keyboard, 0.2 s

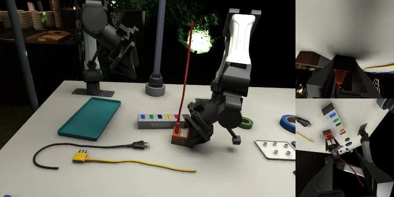R -33 203 604, 82 56 9, 5 -23 97, 75. L 166 410 524, -65 73 20, -29 0 -96, 50. Camera 423, 2 45 89, 100 -5 0

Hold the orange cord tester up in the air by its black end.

L> x10
